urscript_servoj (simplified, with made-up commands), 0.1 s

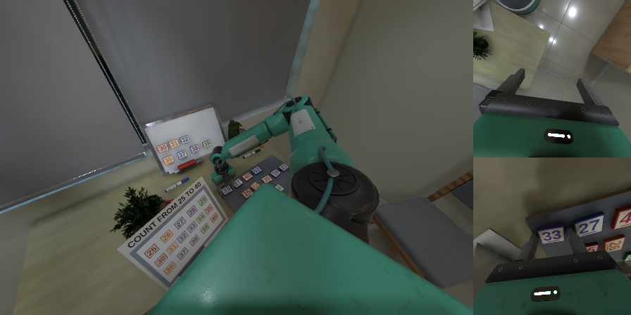R joints 75 63 -112 101 -92 64 54, 440 -384 780, -25 8 -97, -30 -95 0, 62. L joints 154 65 -134 93 114 -105 21, 504 497 1304, 0 0 -100, 0 100 0, 110. Torso joints 691. Base. Head -50 45. Camera 106 -62 1484, 45 -54 -71, -77 -64 0
right: servoj([1.3011, 1.1065, -1.9624, 1.7674, -1.5987, 1.1239, 0.9500])
right: rq_move(112)
left: servoj([2.6835, 1.1385, -2.3314, 1.6176, 1.9863, -1.8395, 0.3670])
left: rq_move(0)
set_torso([0.691])
set_base([0.000, 0.000, 0.0000])
set_head([-0.8759, 0.7898])

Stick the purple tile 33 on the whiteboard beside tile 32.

right: servoj([1.3016, 1.1045, -1.9616, 1.7644, -1.5963, 1.1259, 0.9485])
right: rq_move(158)
set_base([0.000, 0.000, 0.0004])
